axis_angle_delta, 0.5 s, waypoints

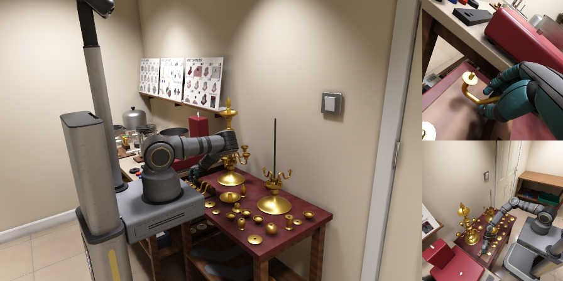R 372 352 45, -18 12 -97, -1 99 13, 15, tips 12 25 105, 20 53 105, 6 53 105. Base. Camera -271 -860 704, 51 80 -31, 83 -55 -6

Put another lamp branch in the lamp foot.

position: 0.0 0.0 0.0; gripper: 0.6; thumb: 0.1 0.7 -0.1; index: 0.0 -0.5 0.0; middle: 0.0 -0.3 0.0
